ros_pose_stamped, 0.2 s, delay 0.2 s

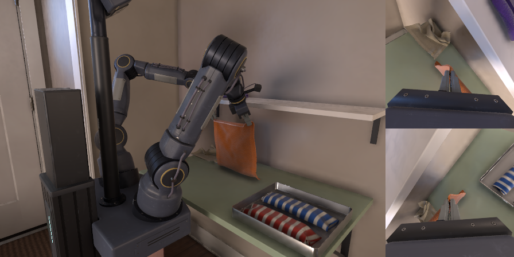R 526 -146 287, 60 0 -80, -57 -71 -42, 4. L 526 62 284, 60 1 -80, 57 -71 42, 3. Base. Camera -319 -764 489, 64 74 -22, 76 -65 -1
right_pose: {position: {x: 0.5262, y: -0.1459, z: 0.2872}, orientation: {x: -0.877, y: 0.363, z: -0.289, w: 0.121}}
right_gripper: {position: 0.0036}
left_pose: {position: {x: 0.5258, y: 0.0621, z: 0.2841}, orientation: {x: 0.877, y: 0.365, z: 0.291, w: 0.117}}
left_gripper: {position: 0.0027}
base: {forward: 0.0000, left: 0.0000, turn_left: 0.000}

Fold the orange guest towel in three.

right_pose: {position: {x: 0.5174, y: -0.1452, z: 0.3379}, orientation: {x: -0.866, y: 0.359, z: -0.321, w: 0.134}}
right_gripper: {position: 0.0007}
left_pose: {position: {x: 0.5166, y: 0.0624, z: 0.3349}, orientation: {x: 0.866, y: 0.361, z: 0.321, w: 0.131}}
left_gripper: {position: 0.0012}
base: {forward: -0.0001, left: -0.0002, turn_left: 0.000}
